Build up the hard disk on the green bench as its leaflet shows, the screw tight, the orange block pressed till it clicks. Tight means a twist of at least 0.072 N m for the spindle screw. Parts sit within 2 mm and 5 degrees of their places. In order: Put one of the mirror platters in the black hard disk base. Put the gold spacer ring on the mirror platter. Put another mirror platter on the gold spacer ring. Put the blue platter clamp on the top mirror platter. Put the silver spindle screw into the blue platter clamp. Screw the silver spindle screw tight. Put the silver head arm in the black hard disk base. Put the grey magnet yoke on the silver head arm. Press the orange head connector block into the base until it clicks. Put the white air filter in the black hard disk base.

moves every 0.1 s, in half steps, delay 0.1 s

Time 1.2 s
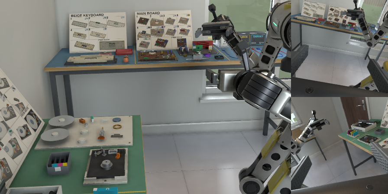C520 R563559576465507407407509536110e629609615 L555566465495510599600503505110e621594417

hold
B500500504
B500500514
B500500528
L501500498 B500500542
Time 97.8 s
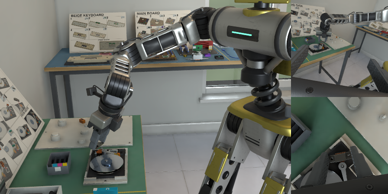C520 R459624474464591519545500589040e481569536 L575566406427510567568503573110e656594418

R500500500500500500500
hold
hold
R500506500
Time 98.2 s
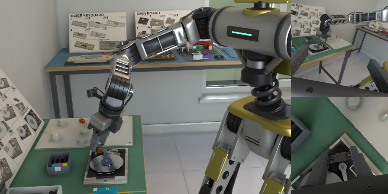C520 R459624474464591519546500589040e481569536 L575566406427510567568503573110e656594418

R499512502
R499514502
R500514500
hold
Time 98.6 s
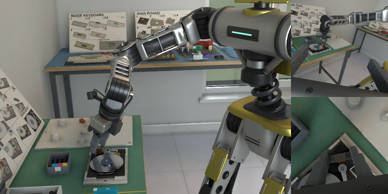C520 R459627474464591518546500589040e481570536 L575566406427510567568503573110e656594418

hold
hold
R500502500500500500510
R500502500500500500506
hold
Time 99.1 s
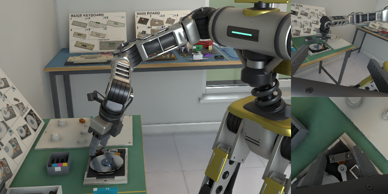C520 R459627474464591519546500589049e482570536 L575566406427510567568503573110e655594418

hold
R500486500
R499464502
R493454517500504500500
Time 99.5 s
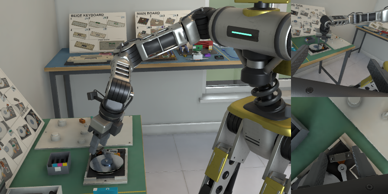C520 R459625474464591519546500589046e481570536 L575566406427510567568503573110e656594418

R483458545500506500500
R472472571502510501494
R464488589502512501500
R462498595502512501490
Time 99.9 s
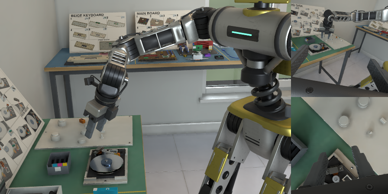C520 R453617488464591521552500586040e480565548 L575566406427510567568503573110e655594418

R463500597501512503500
R463500597501514503496
R462500599502514501500
R462500599504514502495
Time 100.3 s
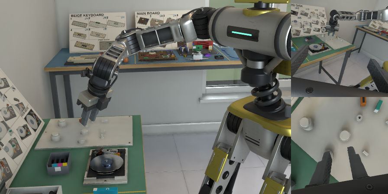C520 R445617509466590526560500580031e482562565 L575566406427510567568503573110e656594418

R463500597503512503500
R462502595501512503500
R463504593502512501500
R472516575502510501500
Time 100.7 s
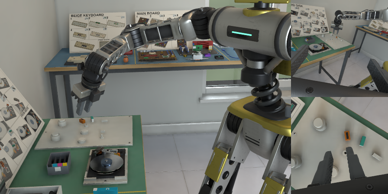C520 R438618528467590529566500575026e486560575 L575566406427510567568503573110e655594418

R485536541
R493536517
R498518504500502500500
hold
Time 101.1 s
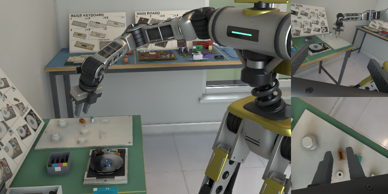C520 R435624536467589531569500572026e489560580 L575566406427510567568503573110e656594418

R502500501
hold
R500510500502500501493
R500530500e497504492
R500534500500502500500
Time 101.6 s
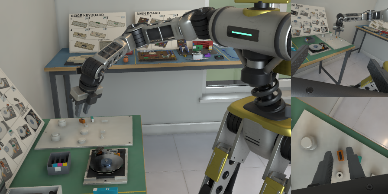C520 R435626536467589532569500572018e488561579 L575566406427510567568503573110e656594418

R498518499
R501506498
R501502498
R500500500500500500481
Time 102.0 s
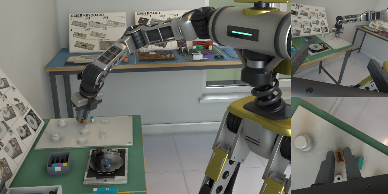C520 R435629536468589532570500571019e488561579 L575566406427510567568503573110e656594418

R500500500
hold
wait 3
R500480500
R501458498
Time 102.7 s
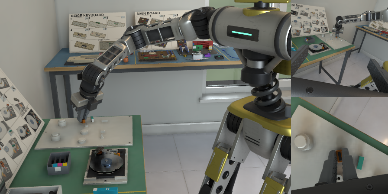C520 R435629536468589532570500571011e488561579 L575566406427510567568503573110e656594418

R506446492500496500500
R510448481500492500500
R526462454500482500500
R542480427500472500500
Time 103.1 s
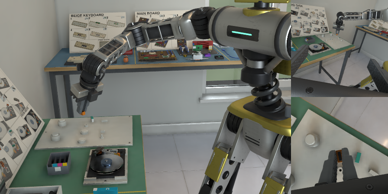C520 R437618533466589530567500574011e488558579 L575566406427510567568503573110e655594418

R548494412500466500500
R550500408500466500500
R552502409501466498500e481508457
R552500409500464500500
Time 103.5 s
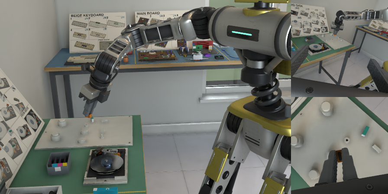C520 R446617516460589522549500587011e485560574 L575566406427510567568503573110e656594418

R553500407500464500500
R554500408500466500500
R552500409500466500500
R552502409498464499500
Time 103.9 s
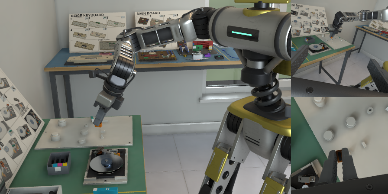C520 R459616494455589510521500598011e481564558 L575566406427510567568503573110e656594418

R552508413498466499500
R546516422500470500500
R530532450500482500500
R511542479500492500500
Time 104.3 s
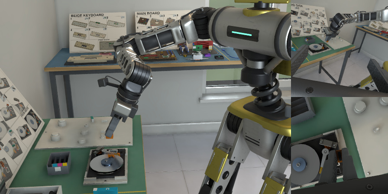C520 R468618477454589500499500600011e480567548 L575566406427510567568503573110e656594418

R502530496
R500512500
hold
hold
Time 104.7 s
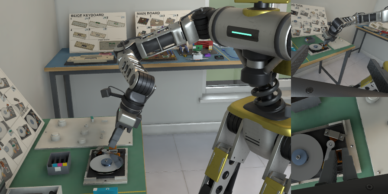C520 R470624475454589498496500600011e481570546 L575566406427510567568503573110e655594418

hold
hold
R500506500
R500514500500498500500
R500516500
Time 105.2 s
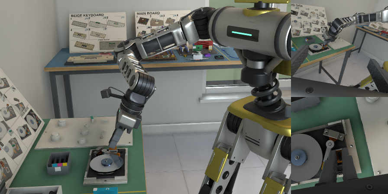C520 R470625475454589499496500600011e481570546 L575566406427510567568503573110e656594418

R500512500e500500500
R500508500e499496497
hold
hold
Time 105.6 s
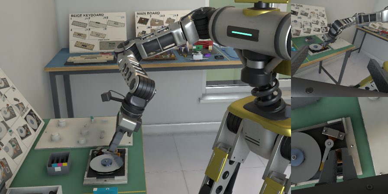C520 R470627475454589498495500600011e481570546 L575566406427510567568503573110e656594418

hold
R500506500
R500512500
R500518500
R500522500
hold
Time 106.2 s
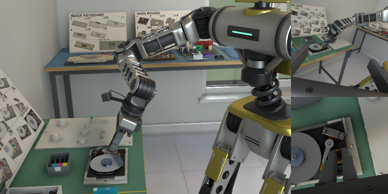C520 R470627474453588498495500600011e482570546 L575565406427510567568504573110e656594418

hold
R499516502
R499510502
R499504502
R500500500
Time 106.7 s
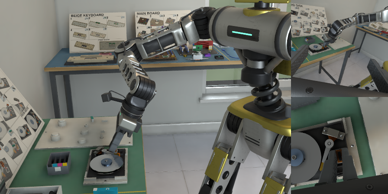C520 R470628474454589498495500600011e482570546 L575566406427510567568503573110e656594418

R500498500
hold
hold
R500498500501500498510
R500498500501500498505
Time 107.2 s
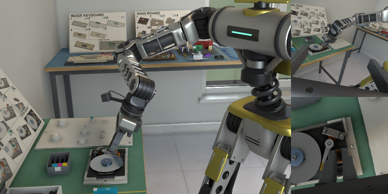C520 R470628474454589498495500600013e481570546 L575565406427510567568503573110e656594418

R500500500500500500500
hold
R502488501
R499464502
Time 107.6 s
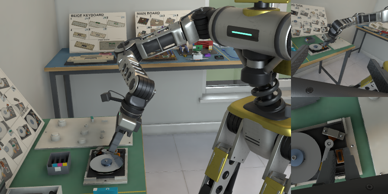C520 R470627475455589498495500600016e481570546 L575565406427510567568503573110e655594418

R493452517500498500500
R481456544500494500500
R470470570500492500505
R463488586501488498500
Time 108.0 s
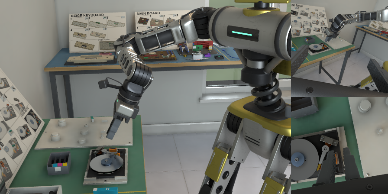C520 R466618483455589496491500600021e481564557 L575566406427510567568503573110e655594418

R460498594501486498503
R459502596501488498500
R459502596500488500503
R457500597500486500500
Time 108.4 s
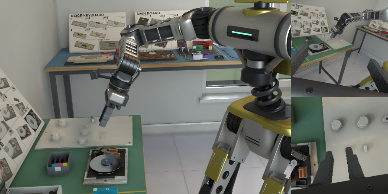C520 R458617504456589492482500598027e488558580 L575566406427510567568503573110e656594418

R459500598501486498504
R459500596501488498500
R460500594500488500500
R459502596500488500500
